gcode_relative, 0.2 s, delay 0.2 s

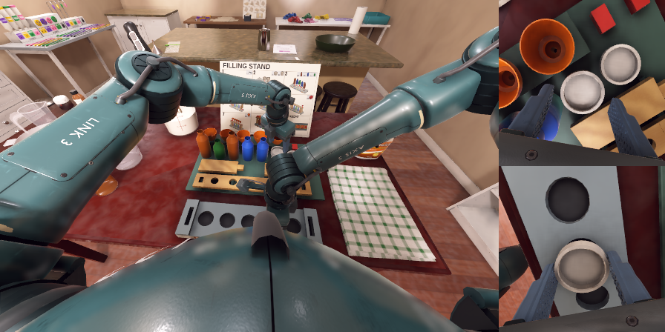R 300 -41 59, -1 1 -100, 100 0 -1, 55. L 578 -61 93, 15 -16 -98, -71 -71 1, 62. Base. Head 5 50. Camera 106 7 515, 64 6 -76, 9 -100 0

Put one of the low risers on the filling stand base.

T1 G91 G1 X0.0 Y0.1 Z-4.6 A0.0 B0.0 C0.0 S51.5
